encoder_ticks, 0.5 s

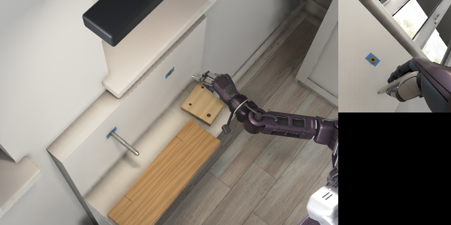R joints 17 51 -31 110 -37 -42 88, 582 -274 215, 83 -8 -55, 54 -9 83, 6, tips 12 30 104, 20 49 105, 5 49 105, -8 36 47, -18 35 43. Torso joints 626. Base. Camera 189 351 1569, 27 -32 -91, -76 -65 0
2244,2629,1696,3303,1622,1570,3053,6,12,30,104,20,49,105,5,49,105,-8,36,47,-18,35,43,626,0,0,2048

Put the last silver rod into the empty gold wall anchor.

2180,2486,1762,3209,1032,1658,3439,0,14,43,100,19,42,103,5,42,102,-8,36,47,-18,34,44,625,0,0,2048
